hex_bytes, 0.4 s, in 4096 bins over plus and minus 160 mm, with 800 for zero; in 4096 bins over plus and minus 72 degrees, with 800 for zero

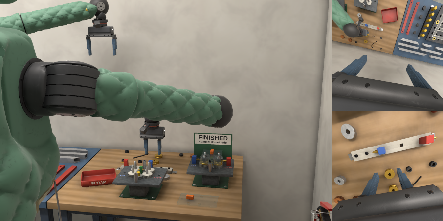R -80 645 1672, 0 100 0, -98 0 20, 50. L -304 179 1760, 0 100 0, -98 0 19, 110. Base. Camera 718, -1 26 97, 100 3 0

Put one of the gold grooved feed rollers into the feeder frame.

6AB8129028008008008C5800800800800800800000800800800
